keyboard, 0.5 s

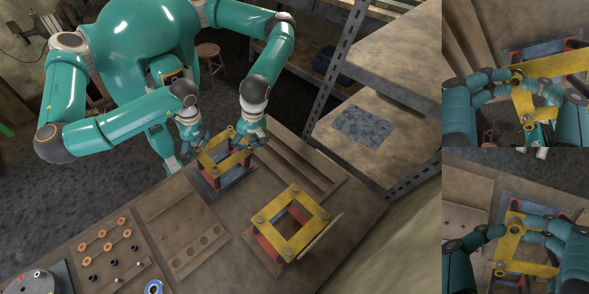R -105 570 420, 0 100 0, 54 0 84, 24, tips 0 -21 130, 12 20 131, -12 20 131. L 68 571 425, 0 100 0, -94 0 -35, 11, tips 0 16 129, 12 -13 131, -12 -11 130. Base. Camera 705, -4 80 60, 100 5 0

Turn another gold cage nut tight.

R> d1 r1 s2 q58 L> e61 x11
